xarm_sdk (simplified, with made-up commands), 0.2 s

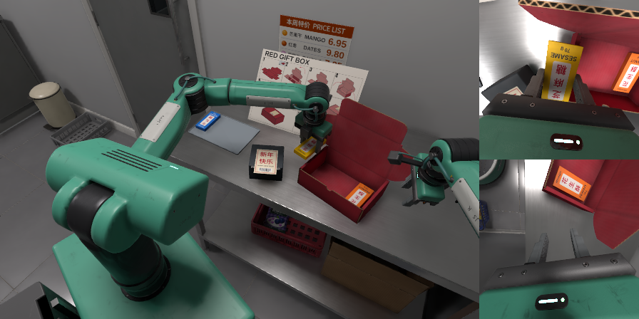R 676 -166 188, 16 21 -96, 77 58 26, 40. L 694 164 124, 11 4 -99, 6 -100 -4, 51. Base. Camera 69 -255 828, 41 55 -73, 76 -64 -5
right.set_servo_cartesian([676.1, -166.5, 188.3, 165.1, -3.8, 128.1])
right.set_gripper_position(313)
left.set_servo_cartesian([693.6, 163.9, 124.1, -177.9, -6.6, 3.4])
left.set_gripper_position(397)
base.move(0.0, 0.0, 0.0)

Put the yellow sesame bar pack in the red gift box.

right.set_servo_cartesian([675.9, -167.2, 188.4, 165.1, -3.8, 128.1])
left.set_servo_cartesian([701.4, 105.6, 117.1, -177.5, -6.7, 3.3])
left.set_gripper_position(381)
